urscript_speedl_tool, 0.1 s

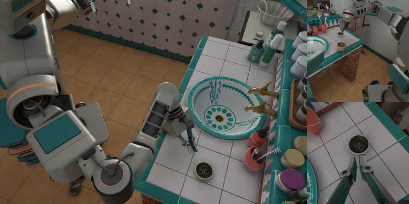R 157 818 369, 42 81 -40, -70 1 -72, 8. L -183 552 924, 27 38 -89, -96 7 -26, 144. Camera 917, 0 80 59, 100 0 0

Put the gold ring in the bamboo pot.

speedl(in_tool([-0.007, 0.004, 0.027, 0.00, 0.00, 0.00]), a=5) # right
rq_move(239) # right
speedl(in_tool([0.000, 0.000, 0.000, 0.00, 0.00, 0.00]), a=5) # left
rq_move(0) # left
